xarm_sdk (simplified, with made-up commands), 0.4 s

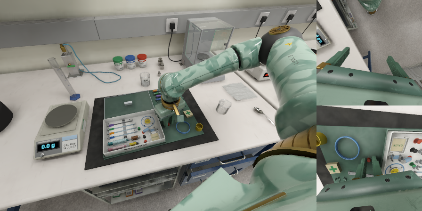R 412 -265 31, 0 0 -100, 4 100 0, 18. L 342 382 237, 0 -1 -100, -57 82 0, 110. Base. Camera 149 -43 507, 57 -37 -73, -54 -84 0
right.set_servo_cartesian([412.4, -265.5, 30.8, -179.8, -0.2, 177.7])
right.set_gripper_position(136)
left.set_servo_cartesian([341.6, 381.9, 237.4, -179.8, -0.3, -145.1])
left.set_gripper_position(850)
base.move(0.0, 0.0, 0.0)

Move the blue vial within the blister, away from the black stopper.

right.set_servo_cartesian([413.5, -258.3, 61.8, -179.8, -0.2, 182.6])
left.set_servo_cartesian([341.6, 382.0, 237.3, -179.8, -0.3, -145.1])
